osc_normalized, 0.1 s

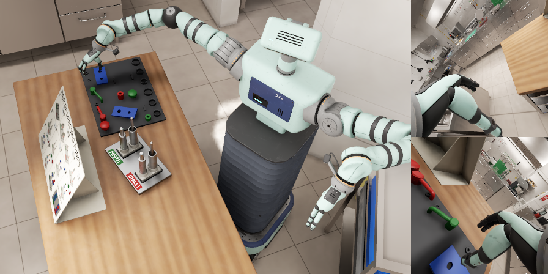R 290 -774 92, 3 -1 -100, 94 -35 3, 63, tips 13 1 105, 18 77 105, 3 77 105. L 417 374 366, 0 0 -100, -100 0 0, 81, tips 13 10 103, 18 -89 104, 3 -90 105. Base. Camera 1137 425 1544, -49 -33 -81, -62 78 6

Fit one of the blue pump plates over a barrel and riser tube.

[-0.110, -0.042, -0.074, 0.007, 0.002, -0.108, -0.56, 0.000, 0.000, 0.000, 0.000, 0.000, 0.000, 0.000, 0.000, 0.000, 0.000, 0.000, 0.000, 0.000, 0.000, 0.000, -1.00, 0.000, 0.000, 0.000, 0.000, 0.000, 0.000, 0.000, 0.000, 0.000, 0.000, 0.000, 0.000]
